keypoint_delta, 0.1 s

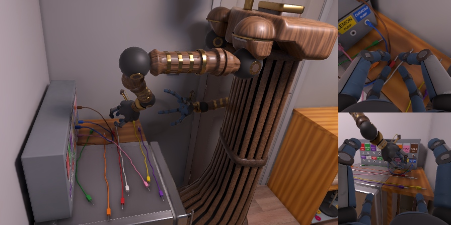R 66 654 1360, -84 -17 -51, -48 68 56, 195, tips 0 -110 179, 109 0 179, 0 109 179, -109 0 179. L -234 700 1242, -62 67 41, 0 -52 85, 35, tips 0 27 179, 27 0 179, 0 -27 179, -27 0 179. Base. Camera 810, 4 45 89, 100 -10 0

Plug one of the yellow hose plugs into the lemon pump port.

R500500500t500500500i500500500m500500500r500500500 L511497515532490542511513505t500513500i513500500m500487500r487500500 B500500500
